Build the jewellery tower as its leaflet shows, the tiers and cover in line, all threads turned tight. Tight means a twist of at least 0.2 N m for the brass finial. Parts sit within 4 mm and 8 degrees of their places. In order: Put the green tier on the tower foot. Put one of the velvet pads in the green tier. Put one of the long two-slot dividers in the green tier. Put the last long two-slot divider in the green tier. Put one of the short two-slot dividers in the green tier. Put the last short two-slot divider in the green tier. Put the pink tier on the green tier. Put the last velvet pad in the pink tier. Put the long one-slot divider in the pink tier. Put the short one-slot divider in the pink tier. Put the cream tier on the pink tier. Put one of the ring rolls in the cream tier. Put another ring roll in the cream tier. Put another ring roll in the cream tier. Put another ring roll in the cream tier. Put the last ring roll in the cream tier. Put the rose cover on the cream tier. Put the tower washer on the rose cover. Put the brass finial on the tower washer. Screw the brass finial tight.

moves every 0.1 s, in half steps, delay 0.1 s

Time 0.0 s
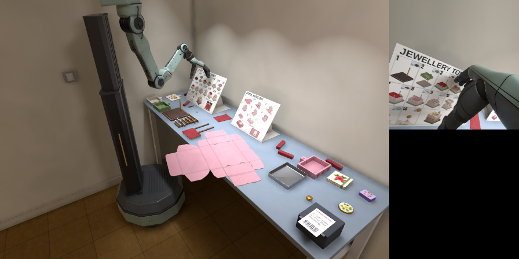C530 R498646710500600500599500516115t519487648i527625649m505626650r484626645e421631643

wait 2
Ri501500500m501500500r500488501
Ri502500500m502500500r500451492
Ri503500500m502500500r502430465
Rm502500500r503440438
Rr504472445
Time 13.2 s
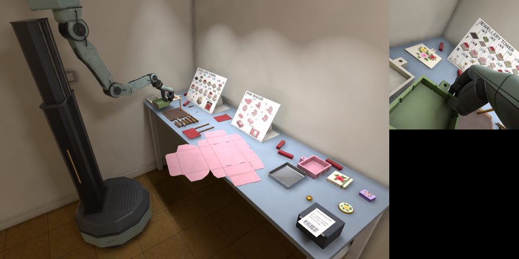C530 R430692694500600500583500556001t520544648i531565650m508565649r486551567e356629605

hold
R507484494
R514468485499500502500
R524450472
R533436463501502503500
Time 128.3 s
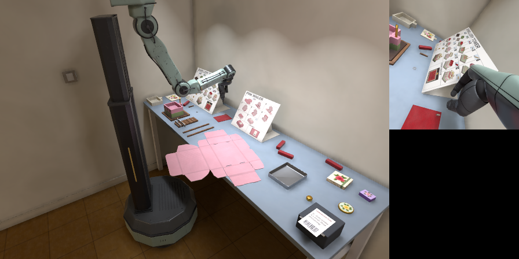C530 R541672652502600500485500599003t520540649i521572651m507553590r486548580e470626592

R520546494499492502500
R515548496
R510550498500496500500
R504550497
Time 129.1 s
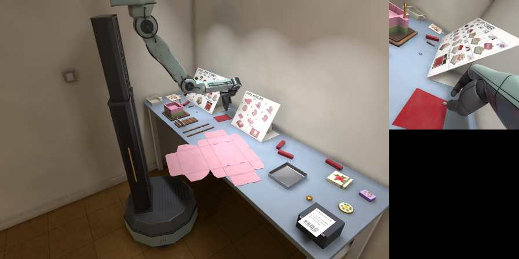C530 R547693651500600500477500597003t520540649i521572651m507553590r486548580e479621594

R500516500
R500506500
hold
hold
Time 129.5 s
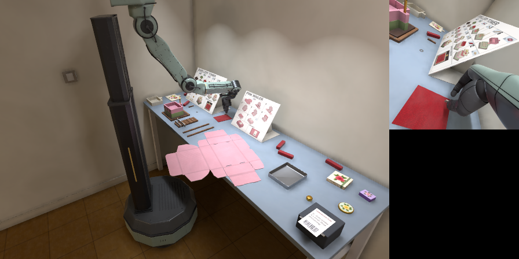C530 R547696651500600500477500597003t520540649i521572651m507553590r486548580e480621594

hold
hold
R500514500
R500526500
R500528500
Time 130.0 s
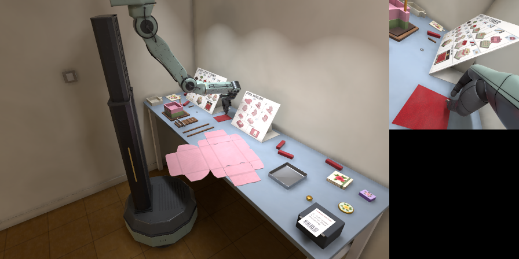C530 R547699651500600500477500597003t520540649i521572651m507553590r486548580e480621594

R500524500
R500514500
hold
hold
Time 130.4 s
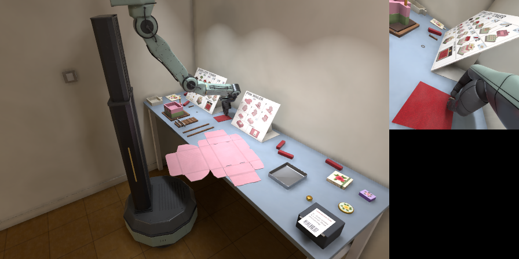C530 R547703651500600500477500597003t520540649i521572651m507553590r486548580e481620594

Rt500503500i501497500
Rt500506500i501494500
Ri501494500
Rt500506500i501494500
R498498499t500506500i501494500
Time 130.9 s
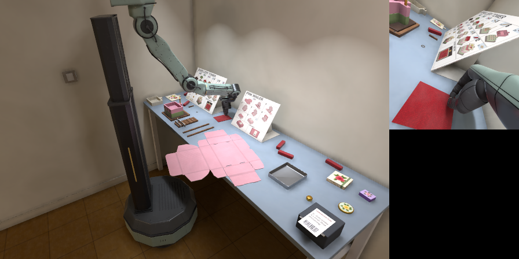C530 R547703651500600500477500597000t520546649i522566651m507553590r486548580e481620594

R498488499t500504499i500496499r500500499
R500478500t501506497i501492497m501500496r500500497
R502472501t501507497i501494497r500500496
R500474500i501497498m500500496
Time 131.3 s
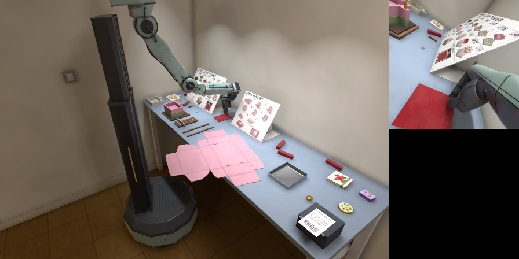C530 R547698651501600500477500597000t520544649i523561650m508553587r486548577e480621594

R500484500i500499499m500500496r500500496
Ri500499499m500500496
R500500500i500499499m500500496r500500497
Ri500499499m500500496r500501497
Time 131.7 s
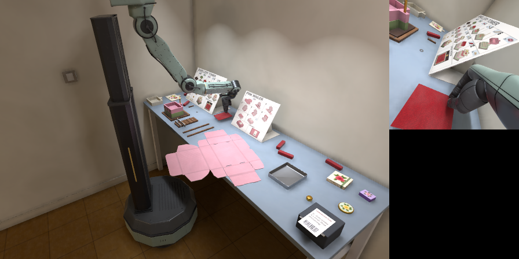C530 R547696651500600500477500597000t520544649i523561650m508553582r486548573e479621594

hold
hold
R500482500i500499499m500501498r500501498
R500460500
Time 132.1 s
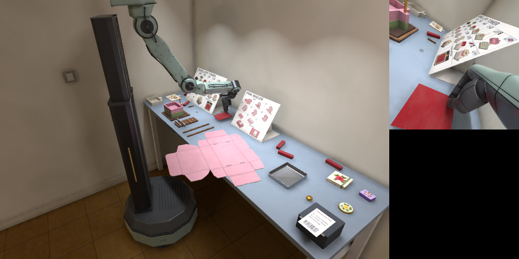C530 R547696651500600500477500597000t520544649i523561650m508553579r486549571e479621594

R500438500
R500420500
R497410501499502502500
R494408504501504503500
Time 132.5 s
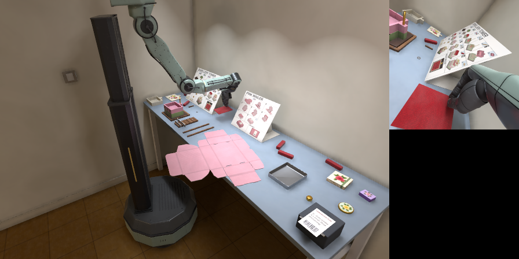C530 R547681651501600500477500597000t520544649i523561650m508554578r486550570e477623593

R480410508501508503500
R467416513501514503500
R449430520504524502500
R433444526505530503500
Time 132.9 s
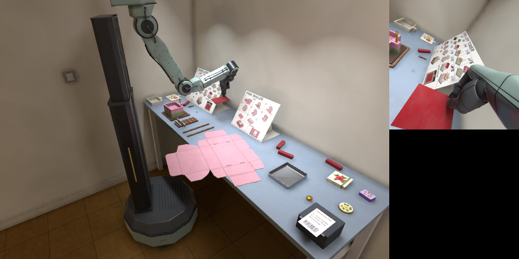C530 R541662653500600501486499599000t520544649i523561650m508554577r486550570e474625593

R425466527507532503500
R425482528507534503500
R425494528506534505500
R423498528505534503500
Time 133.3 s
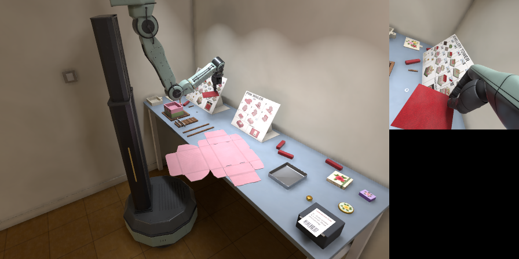C530 R525655659500600506512494599000t520544649i523561650m508554577r486550570e458631589

R423500523506534501500
R422500516506534501500
R422502511506534501500
R423502508506534501500
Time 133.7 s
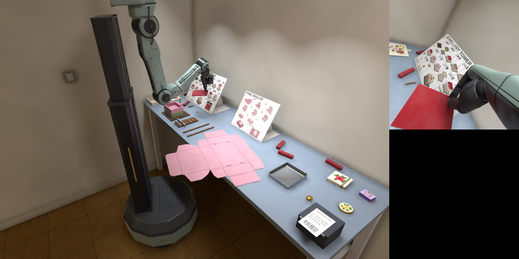C530 R508655664501600510538491592000t520544649i523561650m508554578r486550570e440635583

R424500502506534501500
R422500496507534499500
R424500493507532499500
R429500491507530499500
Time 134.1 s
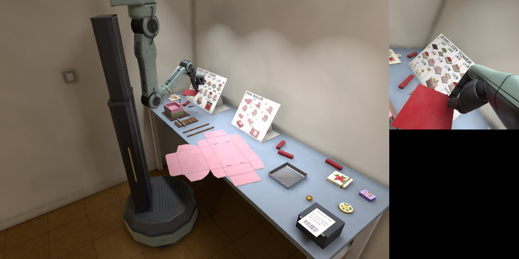C530 R489655664505599514563486577000t520544649i523561650m508554578r486550570e422635566

R436502490504528500500
R442502488504524500500
R442502486504524500500
R445504485504524500500
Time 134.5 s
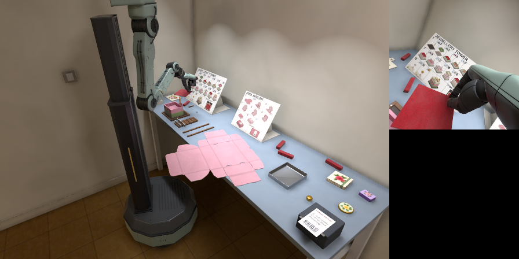C530 R477655661509598516575483564000t520544649i523561650m508554577r486550570e421633556

R447506486504522500500
R447510486503522499500
R448524489503522499500
R449538487502522501500
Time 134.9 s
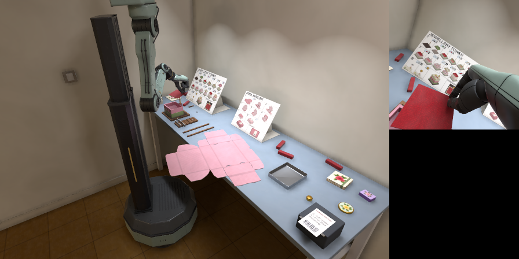C530 R464658658514597518586479547000t520544649i523561650m508554578r486550570e429631547

R452550488502520501500
R464564492502516501500
R478568494500510500500
R490554498
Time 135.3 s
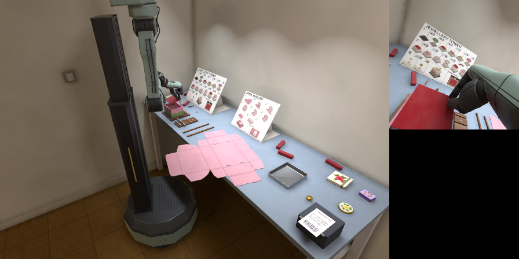C530 R457669656517597518590478536000t520544649i523561650m508554578r486550570e435631546

R498534499
R500514500
hold
hold
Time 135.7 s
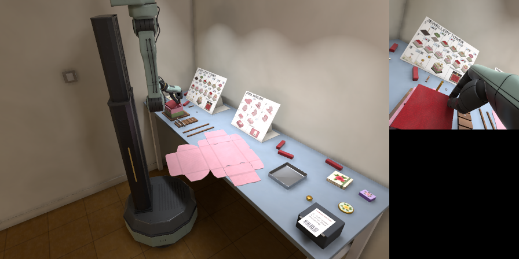C530 R456675656517597517591478536000t520544649i523561650m508554578r486550570e436631546

R500500500
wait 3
R500506500502500501500
R500512500
R500518500502502501500
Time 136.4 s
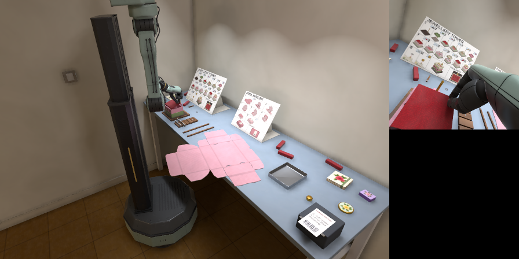C530 R456676656516597518591478536000t520544649i523561650m508554578r486550570e436631546

R500522500
R500524500
R500524500
R500520500
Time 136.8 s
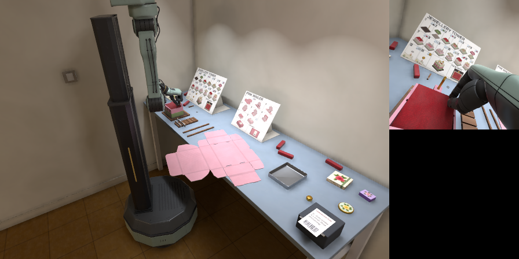C530 R456681656516597518591478535000t520544649i523561650m508554578r486550570e436631546

R498518499t501507498i500500499
Rt500502499
R496502498t500499500i500501500
R495498496
